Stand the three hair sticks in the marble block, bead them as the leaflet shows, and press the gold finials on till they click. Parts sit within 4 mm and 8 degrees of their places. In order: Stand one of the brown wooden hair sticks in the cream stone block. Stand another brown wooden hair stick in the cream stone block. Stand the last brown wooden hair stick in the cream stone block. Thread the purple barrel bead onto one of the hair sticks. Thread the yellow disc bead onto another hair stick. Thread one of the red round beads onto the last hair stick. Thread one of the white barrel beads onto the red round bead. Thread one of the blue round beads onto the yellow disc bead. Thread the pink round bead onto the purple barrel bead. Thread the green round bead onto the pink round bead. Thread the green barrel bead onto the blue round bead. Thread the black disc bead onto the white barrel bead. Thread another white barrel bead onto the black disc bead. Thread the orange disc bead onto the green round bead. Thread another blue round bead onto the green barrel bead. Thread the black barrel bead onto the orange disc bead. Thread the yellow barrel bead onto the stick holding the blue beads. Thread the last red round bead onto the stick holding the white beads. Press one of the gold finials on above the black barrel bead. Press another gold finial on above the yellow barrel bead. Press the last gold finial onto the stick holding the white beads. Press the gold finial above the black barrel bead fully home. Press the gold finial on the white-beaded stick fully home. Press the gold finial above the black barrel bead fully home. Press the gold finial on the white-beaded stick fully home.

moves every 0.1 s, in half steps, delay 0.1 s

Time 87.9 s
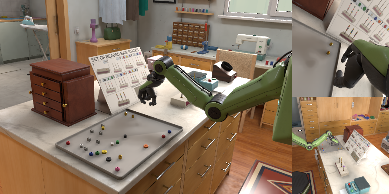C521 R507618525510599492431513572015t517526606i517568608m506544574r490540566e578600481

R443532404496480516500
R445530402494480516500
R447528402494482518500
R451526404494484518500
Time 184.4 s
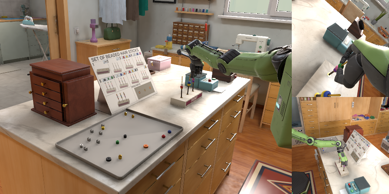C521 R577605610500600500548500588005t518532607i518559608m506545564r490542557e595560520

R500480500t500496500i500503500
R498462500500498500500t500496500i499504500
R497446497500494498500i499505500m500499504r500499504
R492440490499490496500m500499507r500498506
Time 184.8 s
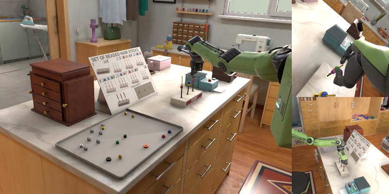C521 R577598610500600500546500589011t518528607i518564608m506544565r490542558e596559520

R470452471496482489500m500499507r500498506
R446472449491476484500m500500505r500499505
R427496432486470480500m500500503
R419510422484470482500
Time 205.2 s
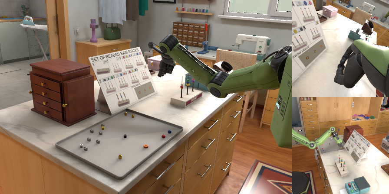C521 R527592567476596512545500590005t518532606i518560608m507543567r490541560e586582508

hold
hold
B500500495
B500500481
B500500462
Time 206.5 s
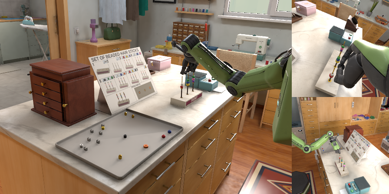C521 R558592580479597515559500581005t518532606i518560608m507543567r490541560e606582513

hold
hold
R490508507500494500500
R481516517500488500500
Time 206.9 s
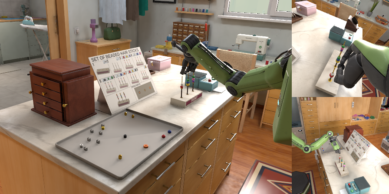C521 R557592581479597515558500582005t518532606i518560608m507543567r490541560e605582513

R483518513500490500500
R494516506
R500516500
R500516498
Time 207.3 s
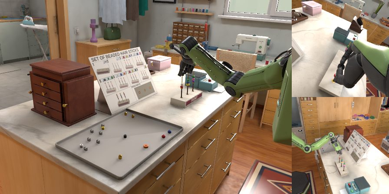C521 R555596583478597514554500584005t518532606i518560608m507543567r490541560e604583512

hold
hold
R502502500
hold
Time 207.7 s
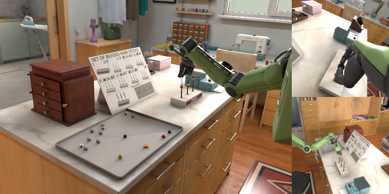C521 R555597582478597514554500584005t518532606i518560608m507543567r490541560e605583512

hold
hold
hold
R502502500500500500500
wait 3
R500512498
R500524498500502500500
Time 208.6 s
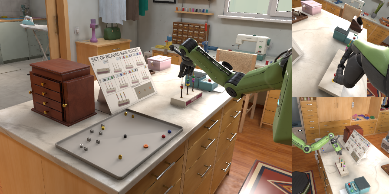C521 R556597583479597514554500584005t518532606i518560608m507543567r490541560e605584512

R500534498
R500534498
R500530498
R500522498
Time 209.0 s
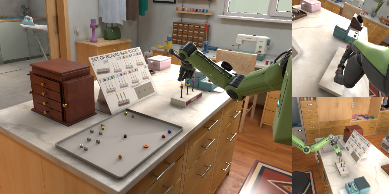C521 R556603582479597514555500583005t518532606i518560608m507543567r490541560e606586510

R500514500500502500500
R502508500
R502504500
hold
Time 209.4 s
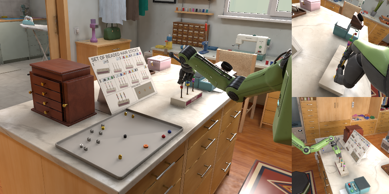C521 R556606582479597515556500583005t518532606i518560608m507543567r490541560e606587510

hold
Rt499500499i501498499
R500500500t499500500i500499500
R500498500t500499500i500501500
R500494500t500498500i499502500
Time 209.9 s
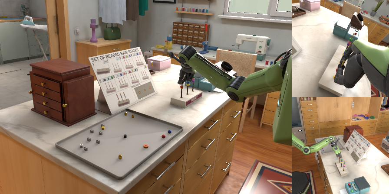C521 R556605582479597515556500583006t517531606i518560608m507543567r490541560e606587510

R500480498t500496501i499504500
R500466498t500495501i499504500
R500450500500498500500t500497500i500505500m500500503r500499503
R496444498498494498500m500500505r500499504
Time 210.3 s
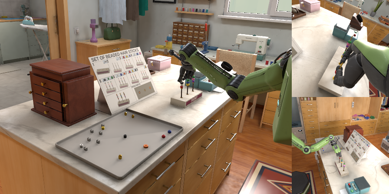C521 R556600582479597515556500583013t518526607i517565608m507543568r490541560e605584511

R483456489496484496500i500502500m500500505r500499504
R463478478492472492500r500500503
R448500467491466490500m499500502
R438514459488466491500
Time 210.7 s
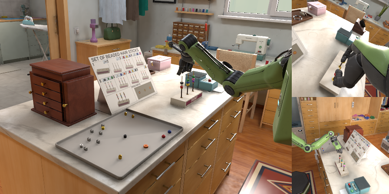C521 R551592579481598508543501590014t518526606i517567608m507543573r490540565e599582511

R434524455488466491500r500500501
R432526453488464491500
R430530450490464494500
R428530448490464494500
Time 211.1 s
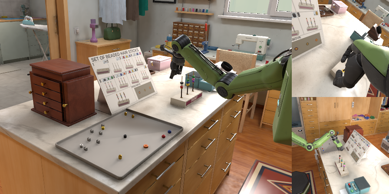C521 R538597569487599496519507598014t518526606i517567608m506543574r490540566e591584506

R427532446492464494500
R427530446492464496500
R429532444494462496500
R429532444496462496500
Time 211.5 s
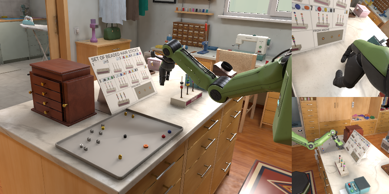C521 R523603557494599487493512599014t518526606i517567608m506543574r490540566e582586500

R429532442496462498500
R429532440496464498500
R429532438498462498500
R429532438500462498500
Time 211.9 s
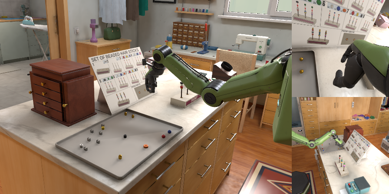C521 R509609545501599484467515593014t518526606i517567608m506543574r490540566e574588492

R429530436500462500500
R431530437502464502500
R431532435502464502500
R431532433504462502500
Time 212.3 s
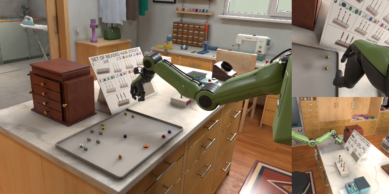C521 R495616532505599486443515581014t518526606i517567608m506543574r490540566e567588484

R431530431506462504500
R433528431506464506500
R433528429508464506500
R435528429508464506500
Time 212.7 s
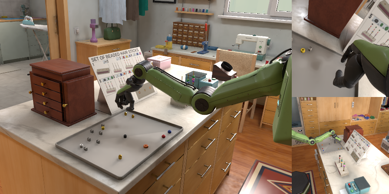C521 R481622518506599491423510563014t518526606i517567608m506543574r490540566e561589476

R439528429510466508500
R445526433510468508500
R457520446508476506500
R470512462506484504500
